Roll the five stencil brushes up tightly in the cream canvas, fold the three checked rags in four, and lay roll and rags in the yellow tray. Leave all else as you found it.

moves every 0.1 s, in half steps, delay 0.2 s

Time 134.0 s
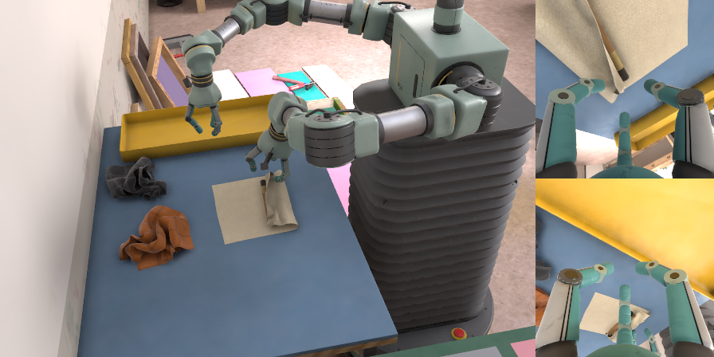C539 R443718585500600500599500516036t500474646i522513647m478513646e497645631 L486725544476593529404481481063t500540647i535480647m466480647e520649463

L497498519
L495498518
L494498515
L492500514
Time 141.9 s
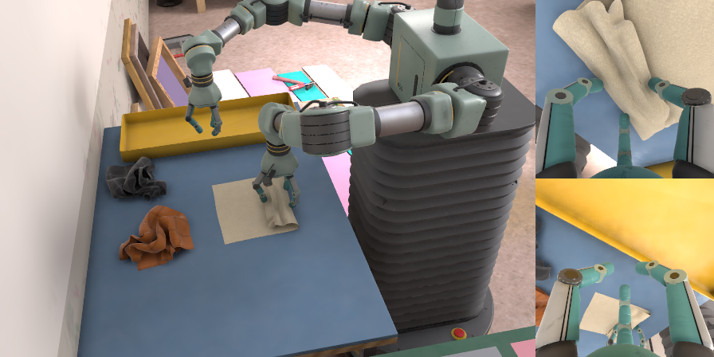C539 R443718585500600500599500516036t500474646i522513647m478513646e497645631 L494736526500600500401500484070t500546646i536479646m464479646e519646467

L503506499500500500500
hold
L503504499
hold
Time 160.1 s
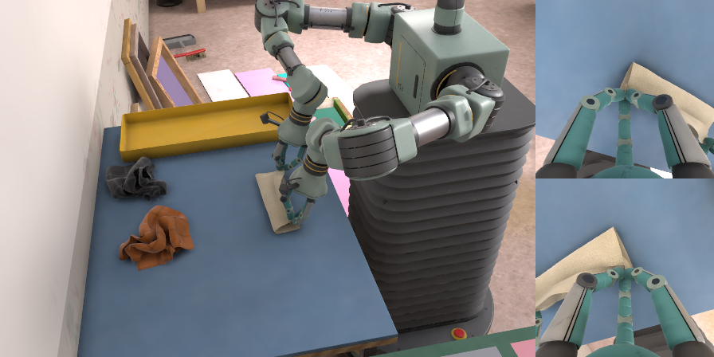C539 R497732554467594495570528565000t500491647i505503647m494503647e494647616 L503732500467594495410470533002t500509646i507496647m493495647e535642443

R508508502500500504500 L505508503
L504504502498500504500
R504500502
hold
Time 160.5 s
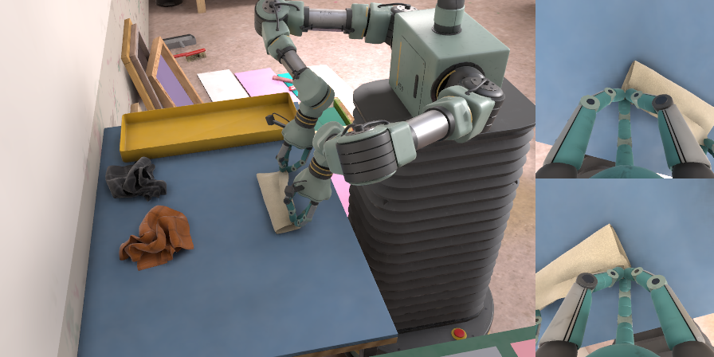C539 R498734554463593494569531565000t500491647i505503647m494503647e494648615 L504734500463593495411467532002t500509646i507496647m493495647e535644443

L502496501500500500500
hold
L502496501
hold
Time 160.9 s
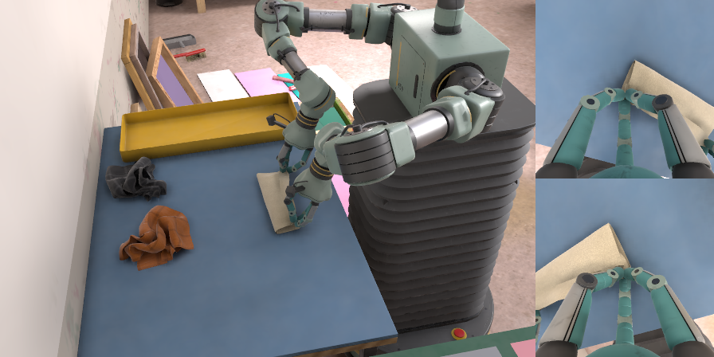C539 R499734554463593494569532565000t500491647i505503647m494503647e494649614 L504734500462592494412466532002t500509646i507496647m493495647e534645444

R506498501 L504498502
R508500502 L504500502
R512500502 L506500501
R510500503 L506500501501500498500
R508498502
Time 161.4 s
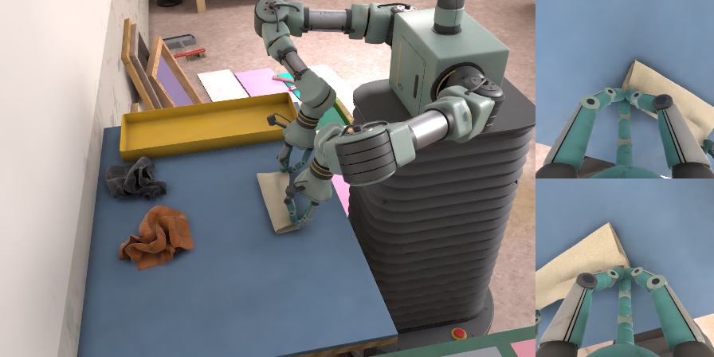C539 R499734554463593494569532565000t500491647i505503647m494503647e494649614 L504734500462592494412466532002t500509646i507496647m493495647e534645444

hold
hold
hold
R504498502500500496500t500515491m519489486 L504496502500500496500i480511487m519511487
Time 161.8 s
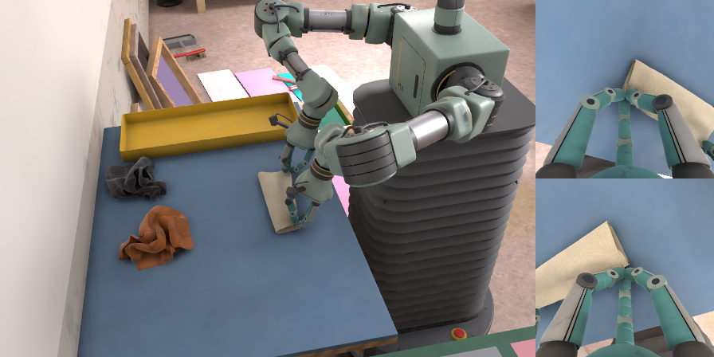C539 R500734555463593494569532565000t500491647i505503647m494503647e494649614 L505735500463593494411467532002t500509646i507496647m493495647e535645443

R506498501500498491500t500507495i489494491m510494492 L505494503500500491500t500493495i489507492m510506492
R510498503501500487500t500491499i507504498m493504498 L508494502500500488500t500509499i505497498m494497498e498484504
R511498506501500487500t500481500i520512500m481511500 L511494501500500488500t500519500i517490500m483490500
R511496508502500488500t500479501i523513501m479512501 L512496500501500489500t500521501i520488501m481488501
R511496508502500488500t500487501i516509502m485509502 L513496501502500488500t500513501m486492502
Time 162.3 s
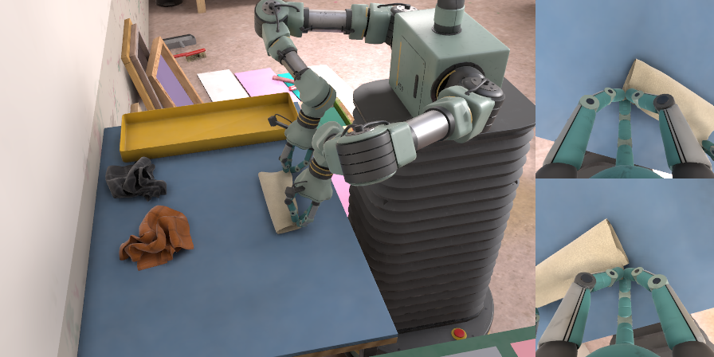C539 R501735555467594494570529566000t500489645i505503645m494504645e494649615 L506734500467594495410470532003t500511646i507496645m492496645e535644443

R514496508502500488500t500496500i507504500e501496510 L513496501502500488500i507496500
R512496507502500488500m498501500 L513496501502500488500i502499500m498499500
R512496507502500488500 L514496499502500488500
R512496507502500488500 L514496499502500488500
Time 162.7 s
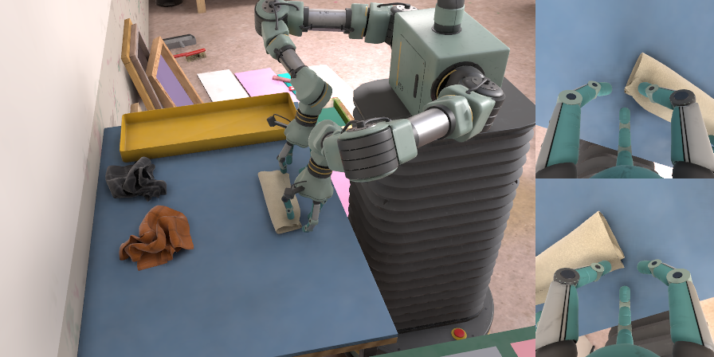C539 R503734556475597496572522566044t500470647i526515647m474515647e494649618 L508734500474597496408477532044t500531647i526485646m474485647e535642443

R514496508501500487500 L513496501502500488500
R512496507501500487500 L513496501502500488500
R511496508502500488500 L513494501502500488500
R511496508502500488500 L514494499502500488500
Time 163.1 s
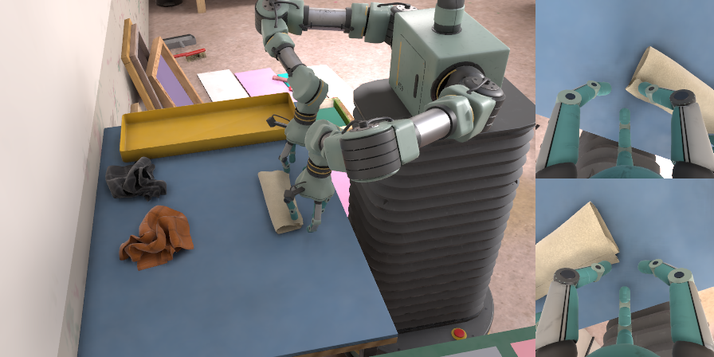C539 R505734557482598497573515566045t500470646i527515646m474515646e494649620 L510734500482598497407484532045t500531647i526485646m474485646e536642442

R511496508502500488500 L514494499501500489500
R512494507501500489500 L514494499501500489500
hold
R505496503500500496500 L506496501500500496500
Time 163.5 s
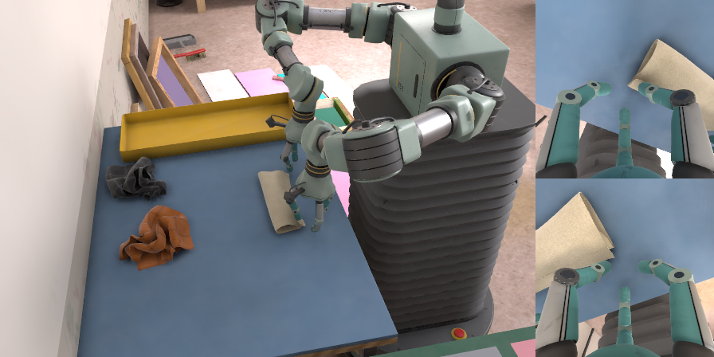C539 R507734558490599498575509566045t500470646i527515646m474515646e495649622 L513733499490599498406491531045t500531647i526485646m474485646e537641441

R504498502
hold
hold
hold
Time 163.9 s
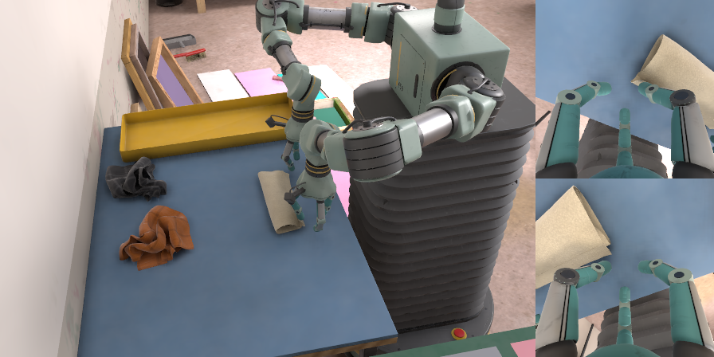C539 R508733559494600498575506566045t500470646i527515646m474515646e495650623 L514733499493600499405494532045t500531647i526485646m474485646e537641441

hold
L502498501
L502500501
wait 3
R500492500 L502490501501500498500
